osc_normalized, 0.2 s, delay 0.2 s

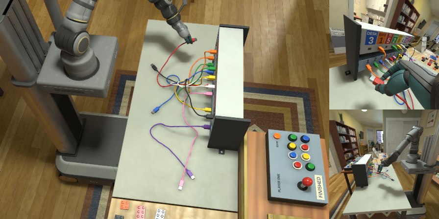R 486 215 152, 39 19 -90, 44 -90 0, 4, tips 13 26 105, 13 49 106, 6 38 54. Base. Camera 491 -824 1262, -6 51 -86, 99 12 0

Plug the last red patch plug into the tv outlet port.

[0.094, -0.196, 0.044, -0.003, 0.014, -0.183, 1.00, 0.000, -0.024, 0.006, -0.007, 0.023, 0.012, 0.000, 0.000, 0.000, 0.000, 0.000, 0.000]
